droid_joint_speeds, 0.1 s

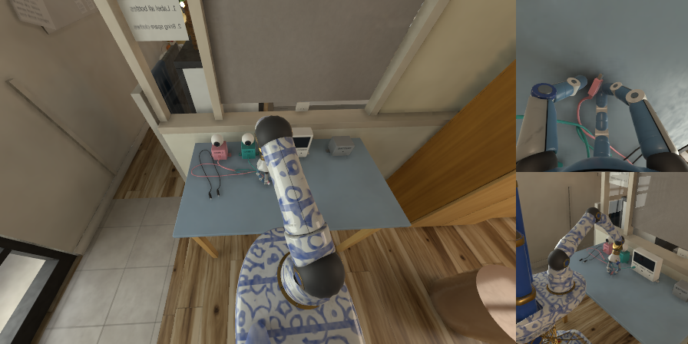R joints -16 56 -15 86 19 55 -126, 520 60 20, -25 2 -97, -46 88 14, 18, tips 0 -34 147, 7 4 147, -8 4 147. Torso joints 491. Base. Camera 14 145 787, 60 -5 -80, -9 -100 0

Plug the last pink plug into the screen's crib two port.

[0.00, 0.00, 0.00, 0.00, 0.00, 0.00, 0.00, 0.89, 0.000, 0.001, 0.011, 0.000, 0.000, 0.000, 0.000, 0.000, 0.000, 0.000, 0.000, 0.000, 0.00]
